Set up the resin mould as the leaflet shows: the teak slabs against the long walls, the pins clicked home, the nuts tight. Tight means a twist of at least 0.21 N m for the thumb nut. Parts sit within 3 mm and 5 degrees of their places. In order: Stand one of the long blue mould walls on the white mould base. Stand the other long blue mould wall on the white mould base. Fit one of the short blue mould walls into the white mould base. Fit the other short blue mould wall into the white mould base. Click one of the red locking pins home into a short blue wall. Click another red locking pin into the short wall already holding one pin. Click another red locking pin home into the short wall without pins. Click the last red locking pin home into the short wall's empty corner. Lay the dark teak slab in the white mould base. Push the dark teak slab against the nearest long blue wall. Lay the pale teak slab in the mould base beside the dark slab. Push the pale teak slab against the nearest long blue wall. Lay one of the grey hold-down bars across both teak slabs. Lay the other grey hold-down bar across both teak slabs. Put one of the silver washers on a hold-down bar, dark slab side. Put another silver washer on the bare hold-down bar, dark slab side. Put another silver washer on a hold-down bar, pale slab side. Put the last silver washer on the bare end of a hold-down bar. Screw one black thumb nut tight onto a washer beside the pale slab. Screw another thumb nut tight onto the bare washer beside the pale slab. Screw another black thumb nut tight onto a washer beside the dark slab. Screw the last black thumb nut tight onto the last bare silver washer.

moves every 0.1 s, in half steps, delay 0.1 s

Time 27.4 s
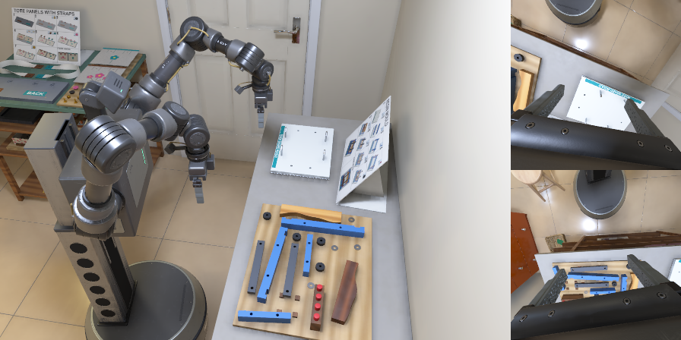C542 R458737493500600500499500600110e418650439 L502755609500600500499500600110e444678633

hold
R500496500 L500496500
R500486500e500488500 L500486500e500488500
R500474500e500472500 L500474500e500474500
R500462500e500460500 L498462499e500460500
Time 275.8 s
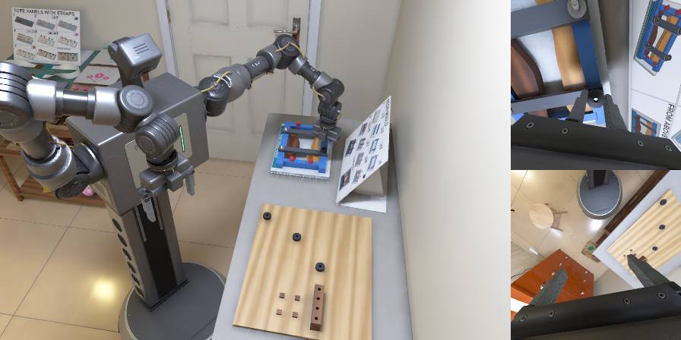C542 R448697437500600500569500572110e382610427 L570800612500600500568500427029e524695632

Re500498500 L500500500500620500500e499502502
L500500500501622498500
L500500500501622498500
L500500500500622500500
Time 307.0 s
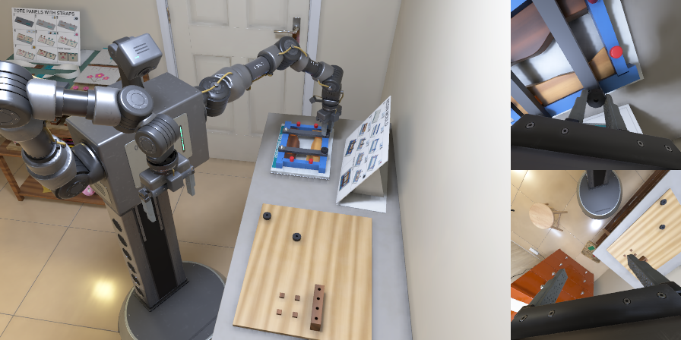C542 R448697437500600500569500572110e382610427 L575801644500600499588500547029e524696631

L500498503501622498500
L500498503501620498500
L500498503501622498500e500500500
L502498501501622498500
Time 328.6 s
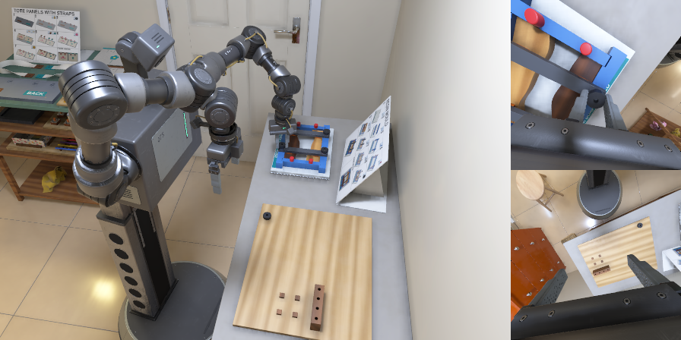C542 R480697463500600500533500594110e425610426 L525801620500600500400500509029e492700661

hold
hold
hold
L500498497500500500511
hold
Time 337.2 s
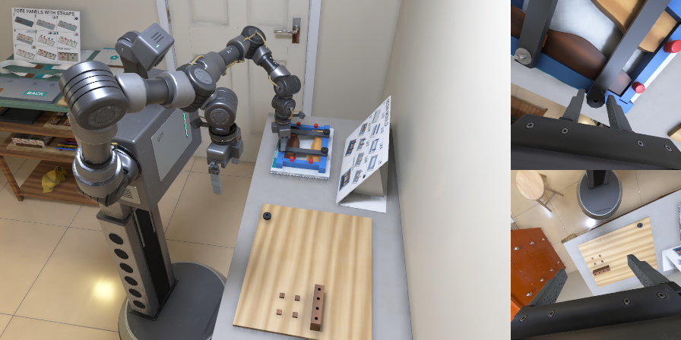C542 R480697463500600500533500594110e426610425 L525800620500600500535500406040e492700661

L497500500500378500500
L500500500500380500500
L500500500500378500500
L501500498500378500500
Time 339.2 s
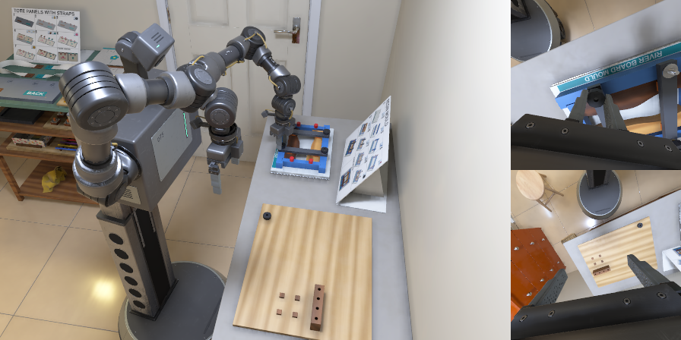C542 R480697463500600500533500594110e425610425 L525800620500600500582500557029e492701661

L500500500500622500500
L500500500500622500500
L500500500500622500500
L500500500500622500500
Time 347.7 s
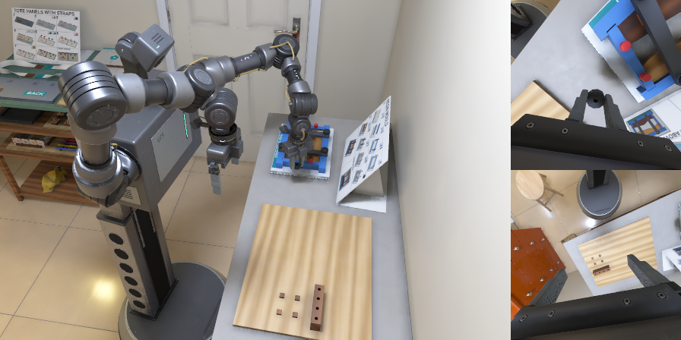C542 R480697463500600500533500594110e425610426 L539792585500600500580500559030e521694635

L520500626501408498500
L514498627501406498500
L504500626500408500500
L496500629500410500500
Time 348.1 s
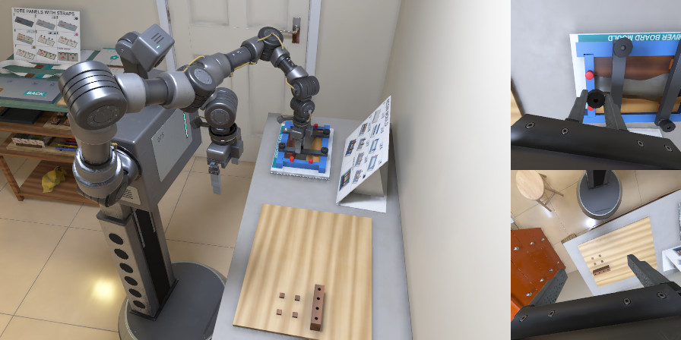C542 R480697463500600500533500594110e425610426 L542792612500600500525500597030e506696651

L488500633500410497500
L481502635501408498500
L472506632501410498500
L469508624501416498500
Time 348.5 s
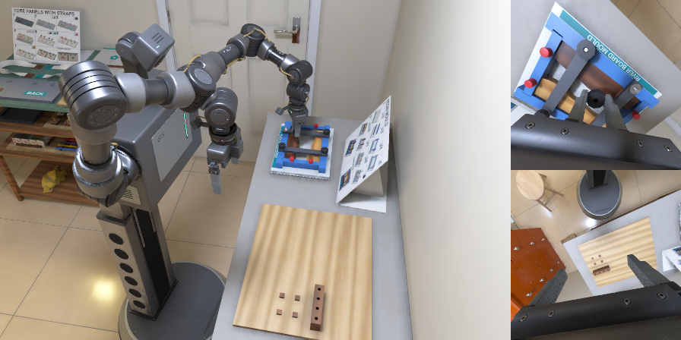C542 R480697463500600500533500594110e425610426 L538793640501600500460500591030e488698663

L471506597501436498500
L478502568500454500500
L488500535500476500500
hold
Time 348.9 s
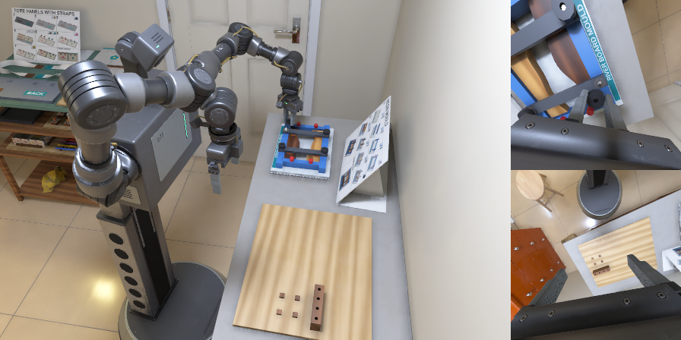C542 R480697463500600500533500594110e425610426 L533794655501600500430500571030e479699667

hold
hold
hold
hold
L494504495
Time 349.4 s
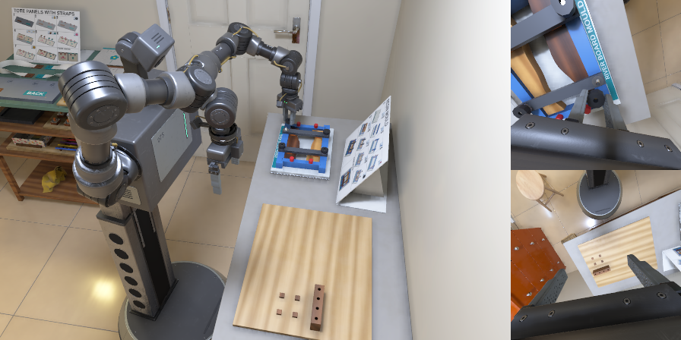C542 R480697463500600500533500594110e425610426 L534794655501600501430500571030e479699667

L489508488
L485512484
L486512485
L491512492
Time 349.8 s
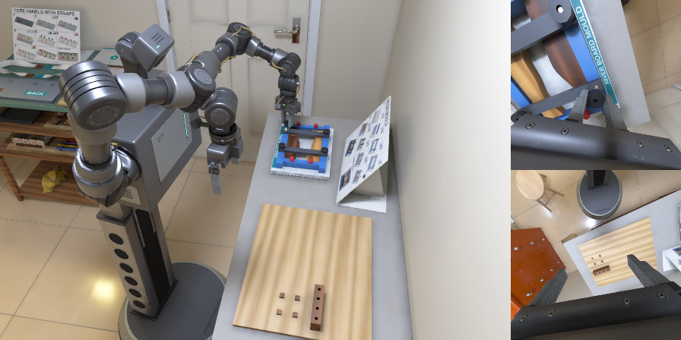C542 R480697463500600500533500594110e425610426 L531796653501600501430500571030e479699668

L495510496
L498510499
L500510500
L500508500
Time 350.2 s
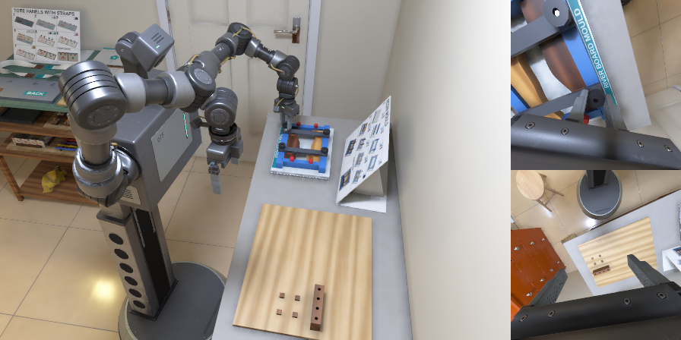C542 R480697463500600500533500594110e425610426 L530798652501600501430500571029e479699667

hold
hold
hold
L500504500
L500508500499502502500
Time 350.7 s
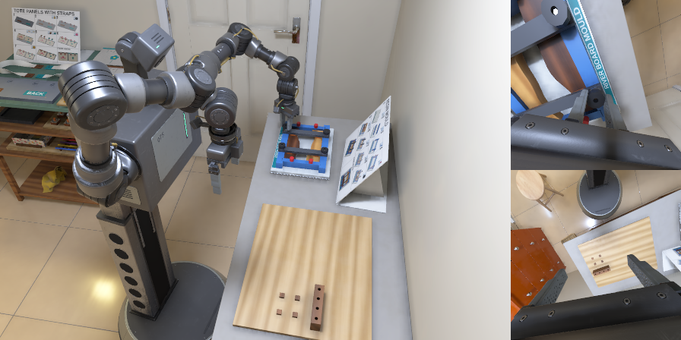C542 R480697463500600500533500594110e425610426 L530799652501600501430500571030e479699667

L500508500499520502500
L500506500500544500500
L500506500500576500500
L500506500500604500500
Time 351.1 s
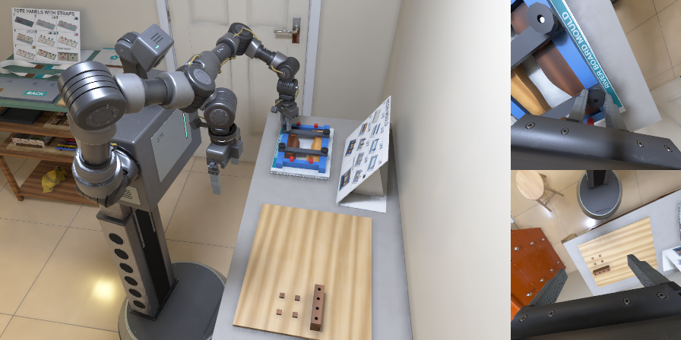C542 R480697463500600500533500594110e425610426 L530799652501600500454500589029e480699667

L500506500500620500500
L500506500502624501500
L500506500502624501500
L500506500500624500500
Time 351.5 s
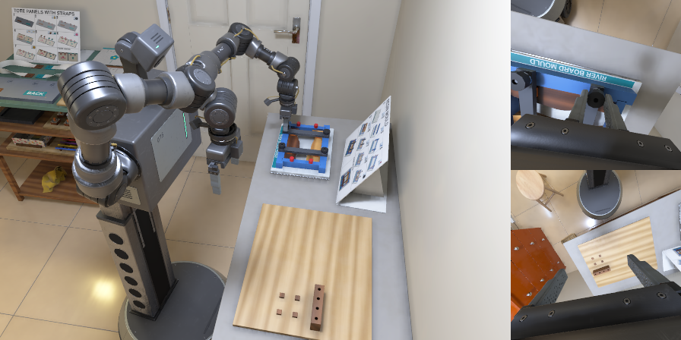C542 R480697463500600500533500594110e425610426 L530800652500600500538500592029e480699667

L500506500500622500500
L500506500500622500500
L500506500500624500500
L498506499500622500500
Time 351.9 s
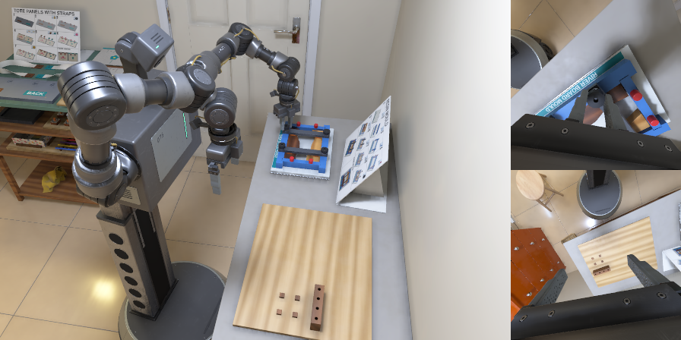C542 R480697463500600500533500594110e425610426 L530800652500600500595500530029e480699667

L498504499500624500500
L498504499500624500500
L498504499500624500500
L498504499500622500500
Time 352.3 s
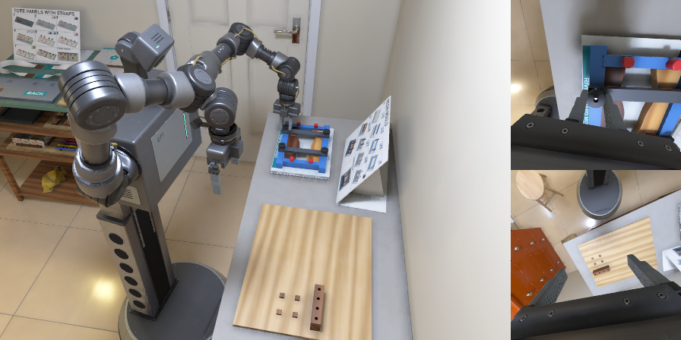C542 R480697463500600500533500594110e425610426 L531800652500600500577500437029e480699667

L498504499500622500500
L498504499500624500500
L498504499500624500500
L498504499500624500500
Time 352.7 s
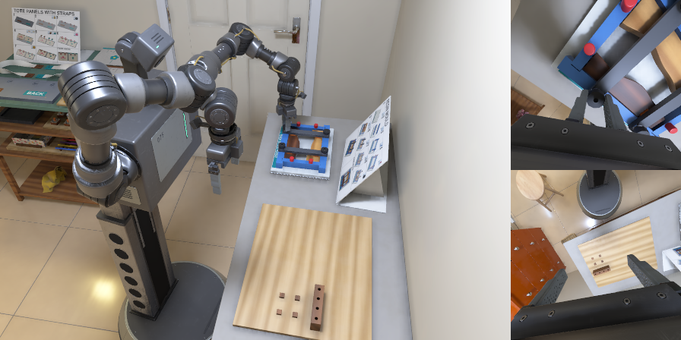C542 R480697463500600500533500594110e425610426 L531800652500600500511500401029e481699667

L497504500500624500500
L497504500500624500500
L497504500500622500500
L497504500500622500500
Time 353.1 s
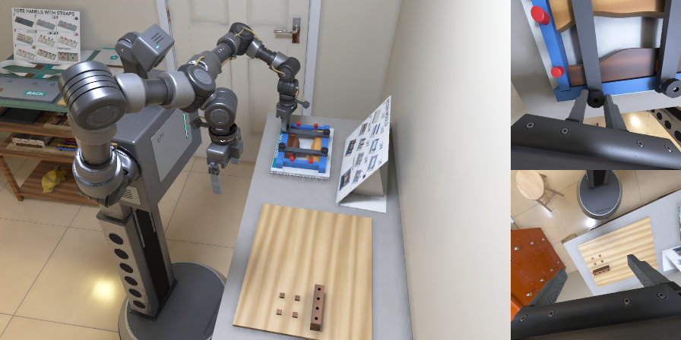C542 R480697463500600500533500594110e425610426 L531800652500600500430500428029e481699667

L499504502500608500500
L499504502500590500500
L499504502500554500500
L499504502500522500511
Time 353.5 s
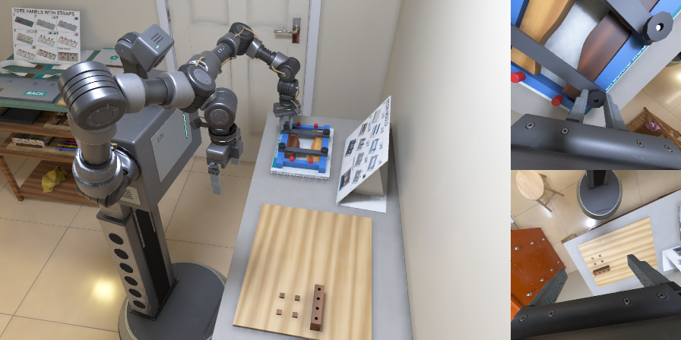C542 R480697463500600500533500594110e425610426 L530800652500600500402500483029e481699667

hold
hold
hold
L498498499500494500500
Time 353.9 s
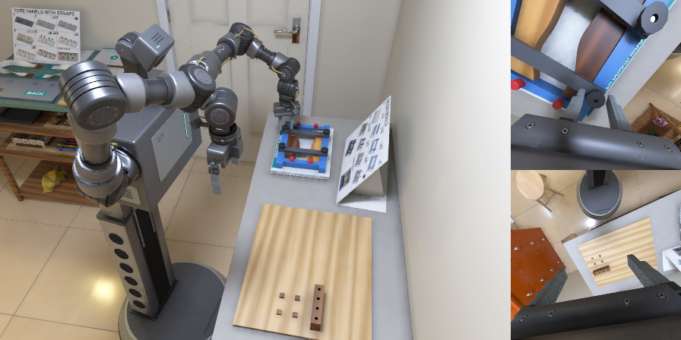C542 R480697463500600500533500594110e425610426 L530800652500600500401500485040e481699667

L498498499500460500500
L500500500500424500500
L500500500500398500500
L501500498498384499500
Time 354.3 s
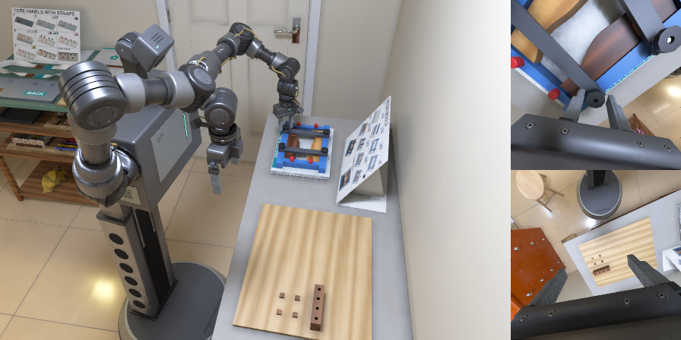C542 R480697463500600500533500594110e425610426 L530800652500600500419500441040e481699667

L500500500500380500500
L500500500500378500500
L500498500500378500500
L500498500500380500500
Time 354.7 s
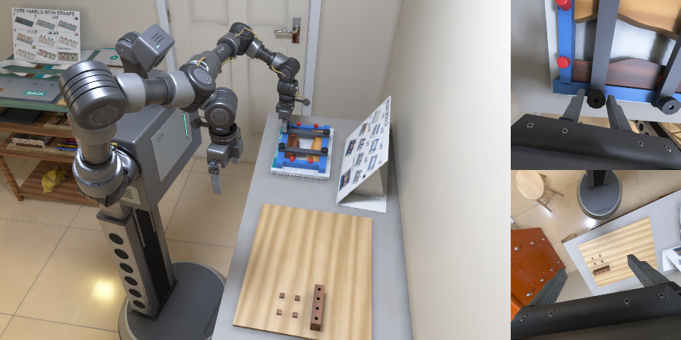C542 R480697463500600500533500594110e425610426 L530800652500600500494500400040e480699667

L500500500500380500500
L500500500500378500500
L500500500500378500500
L498500499500378500500
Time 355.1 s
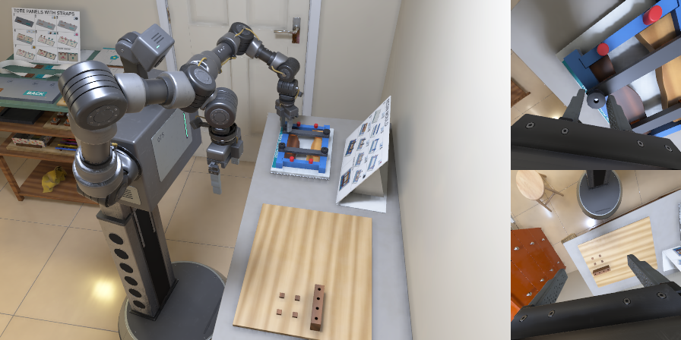C542 R480697463500600500533500594110e425610426 L530800652500600500573500431040e480699667

L498500499500378500500
L500500500500380500500
L500500500500380500500
L500500500499378502500
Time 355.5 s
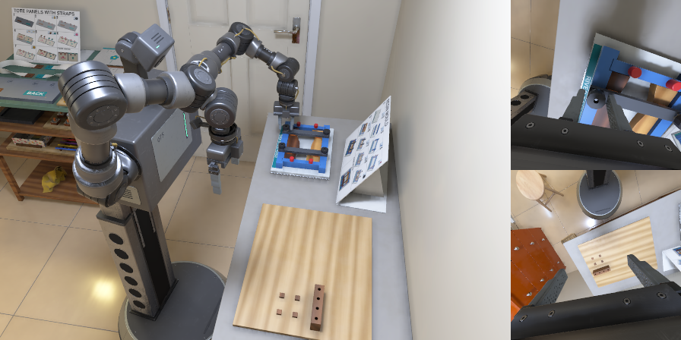C542 R480697463500600500533500594110e425610426 L530800652501600500599499512040e480699667

L498498499499378502500
L498498499500380500500
L500500500500378500500
L500500500500380500500
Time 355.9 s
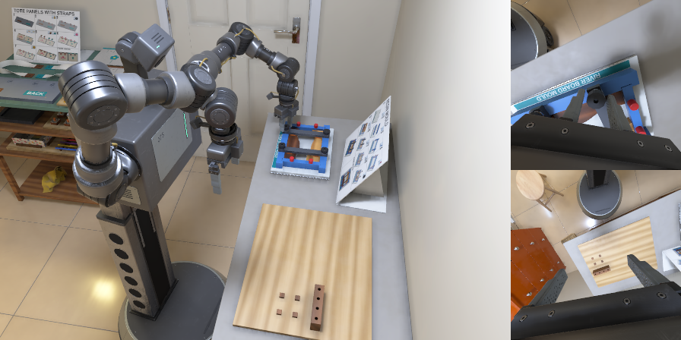C542 R480697463500600500533500594110e425610426 L530800652500600500554500584040e480699667

L501500498500382500500
L501500498500394500478
L500500500499432502500
hold
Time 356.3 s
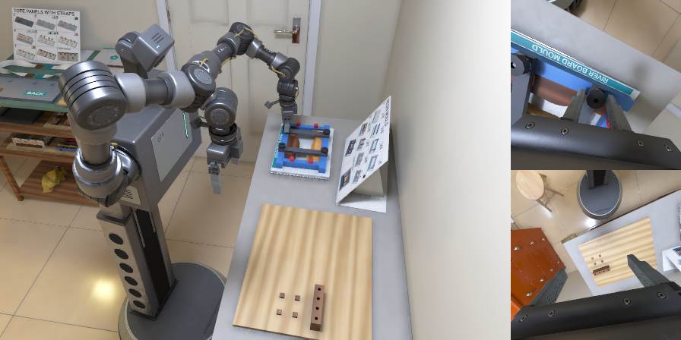C542 R480697463500600500533500594110e425610426 L530800652500600500486500599030e481699667

L500500500500496500500
L500500500500506500500
L500500500500540500500
L500500500500576500500
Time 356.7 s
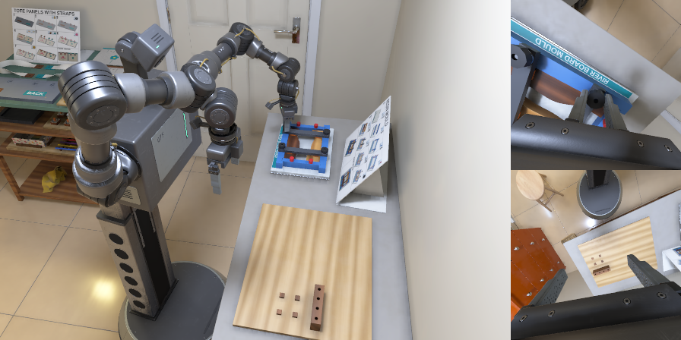C542 R480697463500600500533500594110e425610426 L530800652500600500495500600029e481699667

L500500500500602500500
L500500500500616500500
L500500500500620500500
L500498500500622500500
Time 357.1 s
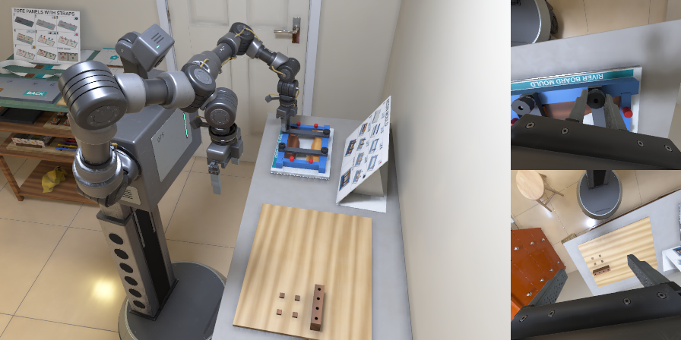C542 R480697463500600500533500594110e425610426 L530800652500600500568500573029e481699667

L500498500500622500500
L500498500500622500500
L500498500500622500500
L498498499500622500500
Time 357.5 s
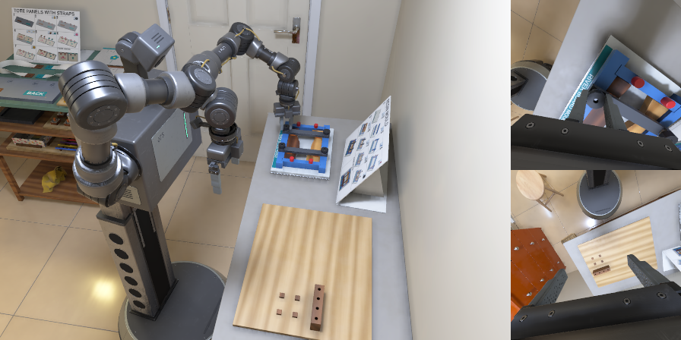C542 R480697463500600500533500594110e425610426 L530800652500600500600500494029e481699667

L498498499500620500500e499500502
L498498499500622500500
L498498499500622500500
L498498499500622500500
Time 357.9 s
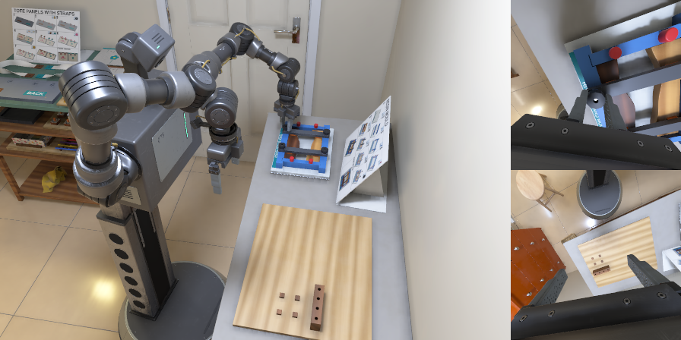C542 R480697463500600500533500594110e425610426 L531800652500600500559500420029e481699667

L498498499500622500500
L498498499500622500500
L498498499500622500500
L498498499500622500500
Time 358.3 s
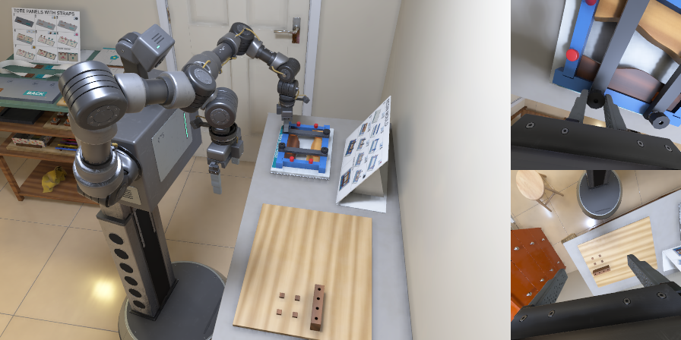C542 R480697463500600500533500594110e425610426 L531800652500600500476500403029e481699667

L500498500500622500500
L500498500500620500500
L500498500500618500500
L500498500500606500500
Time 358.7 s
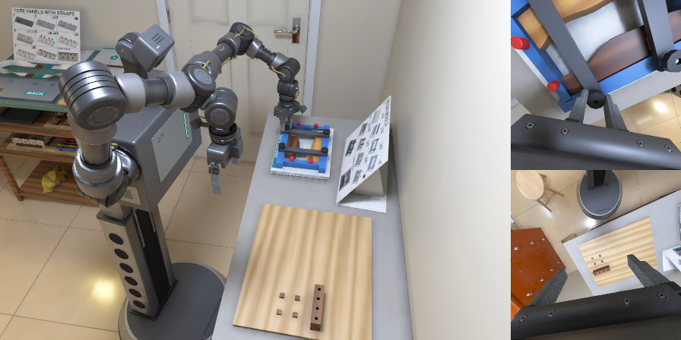C542 R480697463500600500533500594110e425610426 L531801652500600500410500456029e481699667

L500498500500566500500
L500498500500526500500
hold
hold
